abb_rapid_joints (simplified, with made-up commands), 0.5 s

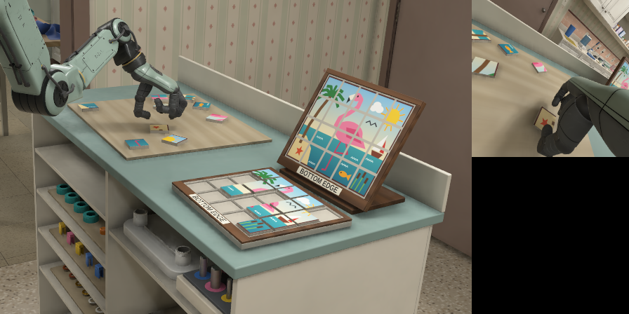R joints -65 25 83 -33 -90 58, 432 512 39, 0 -1 -100, 100 2 0, 29, tips 21 22 129, 22 89 131, 8 52 90, -14 49 80. Torso joints 697. Base. Camera 377 -1286 611, 14 93 -35, 99 -12 7
MoveAbsJ [-65.0,25.0,83.0,-32.9,-89.9,58.4], v10, fine, tool0;
g_MoveTo 29.2;
Set_thumb [21.4,22.5,129.2];
Set_index [22.4,89.4,130.6];
Set_middle [8.1,52.1,89.6];
Set_ring [-13.8,48.6,79.8];
Set_torso [697.2];
Set_base [0.0,0.0,0.0];

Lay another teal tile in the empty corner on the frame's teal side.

MoveAbsJ [-65.0,24.7,82.5,-32.5,-88.9,58.6], v10, fine, tool0;
g_MoveTo 29.6;
Set_thumb [21.4,22.4,129.2];
Set_index [22.3,89.7,130.6];
Set_middle [8.1,52.1,89.8];
Set_ring [-13.8,48.6,79.9];
Set_torso [701.0];
Set_base [0.1,0.0,0.0];
